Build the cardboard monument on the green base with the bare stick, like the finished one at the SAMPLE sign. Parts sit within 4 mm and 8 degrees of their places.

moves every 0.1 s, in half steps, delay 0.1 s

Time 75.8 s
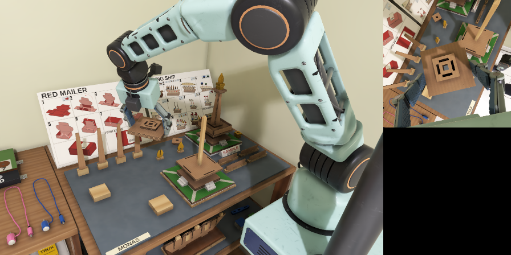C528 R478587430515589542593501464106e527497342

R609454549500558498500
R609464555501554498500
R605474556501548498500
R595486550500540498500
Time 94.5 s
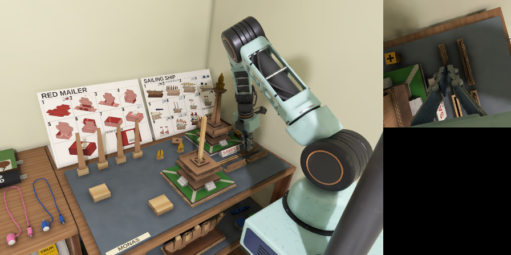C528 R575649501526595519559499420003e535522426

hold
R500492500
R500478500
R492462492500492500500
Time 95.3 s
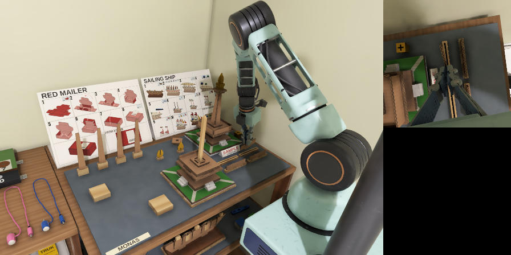C528 R569637495520595525576502435003e541505415

R444468444501440506500
R449474445500438506500
R451478446500438506500
R451480444500438508500
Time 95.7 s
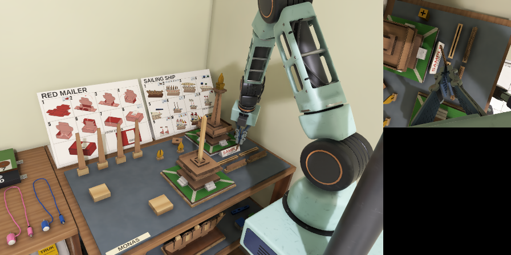C528 R557630482503595532597505475003e556492406

R451482444498438509500
R449484447498436507500
R446486443498436507500
R446490442498442507500
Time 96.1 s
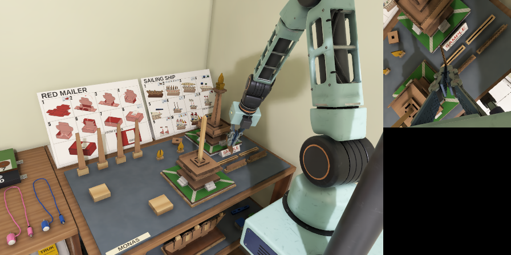C528 R546626470484594529597510522003e573486402

R446496442496448507500
R452504448496456507500
R466514465497470505500
R481514480497484503500
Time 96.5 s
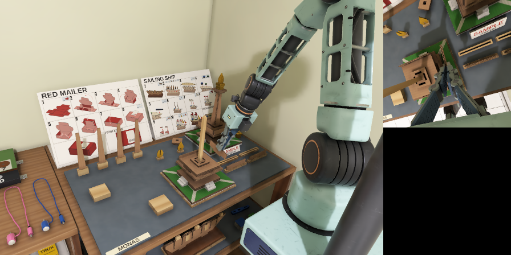C528 R535626459471594519583514554003e580487404

R492510492498494500500
R498504499500498500500
hold
R500500500
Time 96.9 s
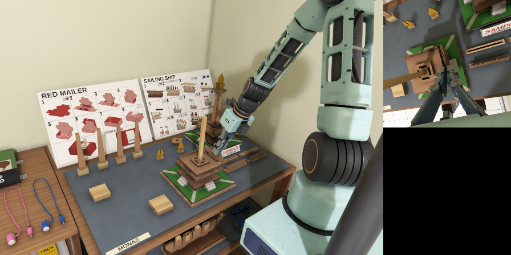C528 R533628457470594517580515558003e581488405

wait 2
R498502499
R495504497
R494506493
R494506493
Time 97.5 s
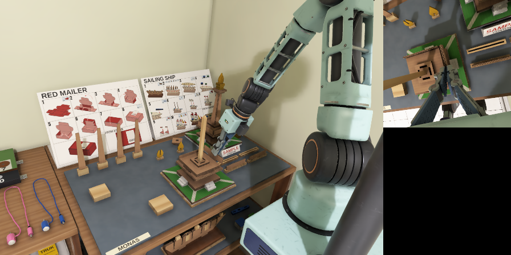C528 R533628456470594517580515558003e580488405

R495508495
R497508497
R500506500501500498500
hold
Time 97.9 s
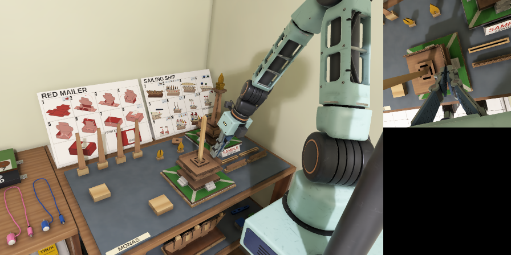C528 R532630456470594517580515558003e579488406

R500502500505500495500
R497504497507500488500
R495506495511500485500
R493508496511500485500
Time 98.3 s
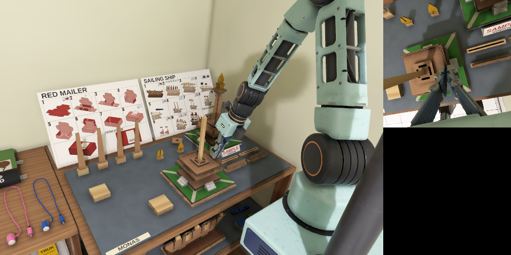C528 R531631455477595522581506559003e571487403

R495506497508500490500
R498502499505500495500
hold
hold
